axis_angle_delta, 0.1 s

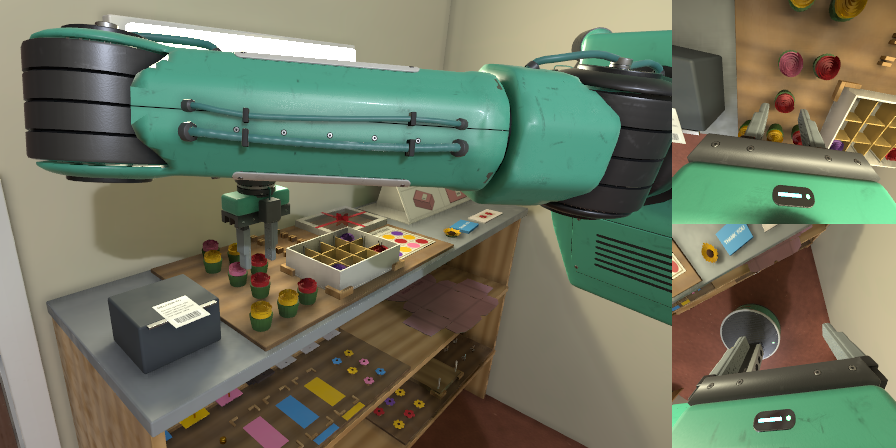R 412 -406 1074, 0 0 -100, 0 -100 0, 110. L 525 367 885, -1 -1 -100, 23 -97 1, 44. Base. Camera -106 654 1195, 77 -55 -33, -57 -82 4

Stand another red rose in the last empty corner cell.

right position: 0.0 0.0 0.0; rotation: 0.99 0.11 0.04 0.1
left position: 0.0 -0.1 -0.5
base: 0.0 0.0 0.0
